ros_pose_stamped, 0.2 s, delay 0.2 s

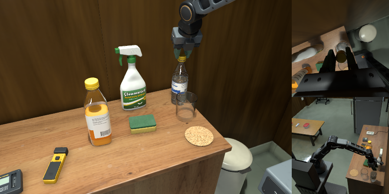R 146 -585 225, -6 -39 -92, -98 19 -2, 30. Camera 546 108 550, -28 -78 -55, -94 35 -2
pose: {position: {x: 0.1456, y: -0.5850, z: 0.2255}, orientation: {x: 0.622, y: -0.757, z: 0.135, w: 0.149}}
gripper: {position: 0.0304}

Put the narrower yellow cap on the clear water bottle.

pose: {position: {x: 0.1396, y: -0.5819, z: 0.2152}, orientation: {x: 0.262, y: -0.944, z: 0.048, w: 0.192}}
gripper: {position: 0.0000}
